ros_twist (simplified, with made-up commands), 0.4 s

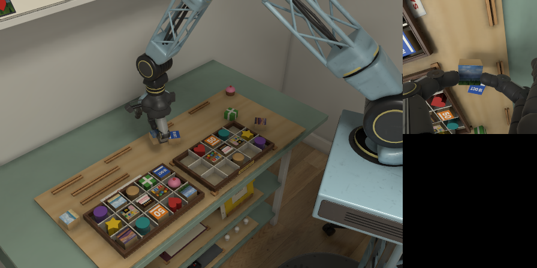R 732 -47 89, 4 -3 -100, 75 -66 5, 34, tips 0 -29 158, 30 111 167, 0 28 160, -30 111 167. Base. Camera 170 917 987, 30 -72 -63, -92 -40 2

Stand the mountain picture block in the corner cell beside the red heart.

twist: {linear: {x: -0.138, y: 0.019, z: 0.013}, angular: {x: -0.03, y: -0.01, z: -1.24}}
gripper: {position: 0.031}
thumb: {thumb_x: 0.000, thumb_y: 0.000, thumb_z: 0.000}
index: {index_x: 0.000, index_y: 0.006, index_z: -0.004}
middle: {middle_x: 0.000, middle_y: 0.000, middle_z: 0.000}
ring: {ring_x: 0.000, ring_y: 0.006, ring_z: -0.004}
cmd_vel: {linear: {x: 0.000, y: 0.000}, angular: {z: 0.000}}
